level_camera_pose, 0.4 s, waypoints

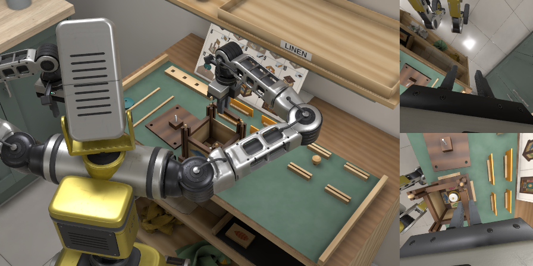R 68 1052 1098, -5 100 5, 65 0 76, 13. L -401 1024 1042, 0 100 0, -96 0 28, 42. Base. Camera 1235, 0 73 69, 100 0 0
R517763525495600505565500576013 L400756510500600500404500528042 B500500500

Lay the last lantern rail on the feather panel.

R517766524495600505565499576000
